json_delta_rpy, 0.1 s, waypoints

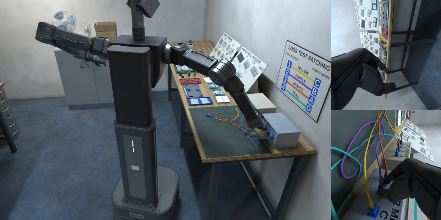R 20 -692 54, 27 -67 -69, 93 36 2, 0, tips 14 30 104, 13 48 105, 6 37 54, -9 36 47, -18 35 43. L 311 388 218, 70 18 -69, -25 97 0, 13, tips 12 -22 104, 13 -58 106, 5 -37 62, -8 -34 56, -18 -33 50. Base. Camera -1170 -445 836, 83 21 -52, 24 -97 -1

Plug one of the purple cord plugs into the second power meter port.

{"right": {"position": {"x": 1.7, "y": -11.5, "z": -2.1}, "rotation": {"roll": -0.1, "pitch": 0.0, "yaw": -0.2}, "thumb": {"thumb_x": 1.9, "thumb_y": 30.5, "thumb_z": -15.9}, "index": {"index_x": 6.4, "index_y": -30.9, "index_z": -18.0}, "middle": {"middle_x": -0.1, "middle_y": 0.0, "middle_z": -0.1}, "ring": {"ring_x": -0.2, "ring_y": -0.8, "ring_z": 1.2}, "little": {"little_x": 0.3, "little_y": 0.0, "little_z": -0.2}}, "left": {"position": {"x": 0.0, "y": 0.1, "z": 0.0}, "rotation": {"roll": 0.1, "pitch": 0.1, "yaw": 0.0}, "grip": 0.17, "thumb": {"thumb_x": 0.1, "thumb_y": -0.1, "thumb_z": 0.3}, "index": {"index_x": -0.1, "index_y": -1.0, "index_z": -0.4}, "middle": {"middle_x": -0.4, "middle_y": -0.2, "middle_z": 0.6}, "ring": {"ring_x": 0.0, "ring_y": -0.9, "ring_z": -0.6}, "little": {"little_x": 0.2, "little_y": 0.1, "little_z": 0.0}}, "base": {"forward": 0.0, "left": -0.4, "turn_left": 0.0}}
